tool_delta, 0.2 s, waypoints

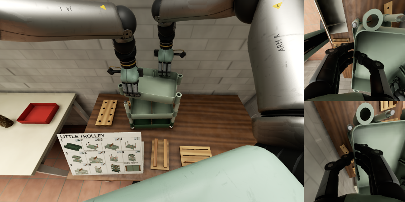R 76 427 529, 6 99 -9, -20 -8 -98, 0, tips 0 -8 144, 23 5 147, 0 6 147, -23 6 147. L -82 421 379, 5 99 -9, 19 8 98, 0, tips 0 8 144, 23 -6 146, 0 -6 146, -23 -6 146. Base. Camera 830, 0 79 61, 100 0 0

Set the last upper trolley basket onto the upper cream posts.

R494497502500502491501t500533478i500473483m500473483r500472482 L493494503500498491500t500465475i500525485m500521488r500526484 B500500500
